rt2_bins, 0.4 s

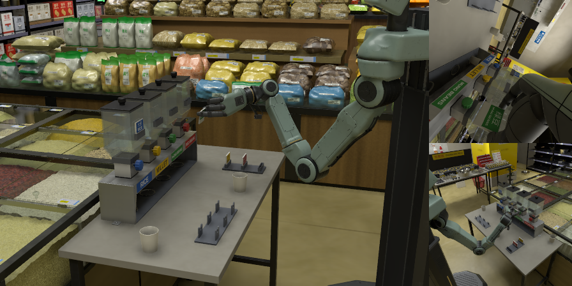R 538 -430 994, 82 -54 -21, 55 84 0, 31, tips 19 22 148, 19 89 150, 8 54 76, -13 52 68. Base. Camera 1031 1436 1512, -26 -91 -32, -96 28 -1

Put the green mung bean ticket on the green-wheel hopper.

0 186 129 169 123 120 128 220 128 128 128 128 128 128 128 128 128 128 128 128 128 128 128
